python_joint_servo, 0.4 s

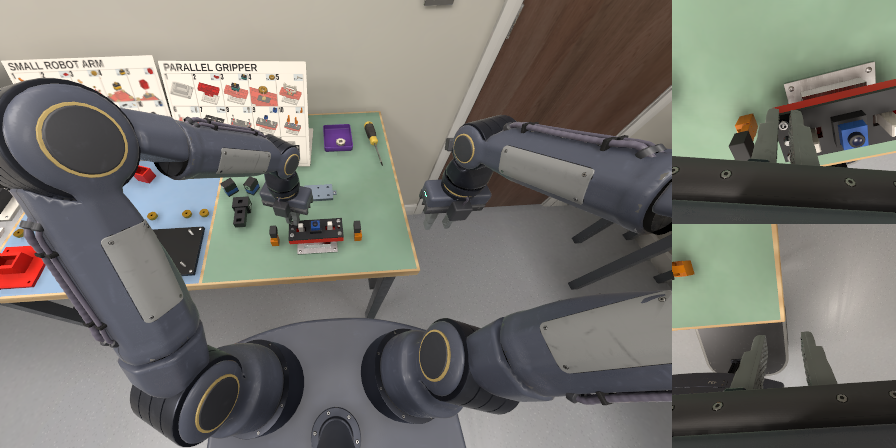R joints 14 1 18 120 -23 62 15, 337 -249 172, 0 0 -100, 0 -100 0, 32. L joints -22 36 -2 105 -24 48 19, 432 80 76, 1 0 -100, -33 -94 0, 10. Torso joints 431. Base. Head -4 58. Camera 41 -6 670, 53 -4 -85, -7 -100 0
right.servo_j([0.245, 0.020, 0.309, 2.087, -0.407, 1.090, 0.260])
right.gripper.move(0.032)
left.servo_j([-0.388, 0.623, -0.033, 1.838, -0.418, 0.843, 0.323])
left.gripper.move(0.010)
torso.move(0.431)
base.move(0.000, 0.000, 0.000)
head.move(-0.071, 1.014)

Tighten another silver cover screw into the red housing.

right.servo_j([0.245, 0.020, 0.309, 2.087, -0.407, 1.090, 0.261])
left.servo_j([-0.265, 0.626, 0.138, 1.844, -0.534, 0.881, -0.305])
left.gripper.move(0.006)
